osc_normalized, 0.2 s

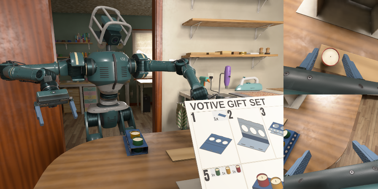R 469 -329 157, 65 17 -74, 25 -97 0, 110. L 717 249 60, 66 -12 -74, -17 -98 1, 64. Base. Camera 1172 -317 362, -89 43 -18, 44 90 -1

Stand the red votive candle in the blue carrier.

[0.000, 0.000, 0.000, 0.000, 0.000, 0.000, -1.00, 0.001, -0.003, -0.002, 0.001, -0.006, 0.000, 0.26, 0.000, 0.000, 0.000]
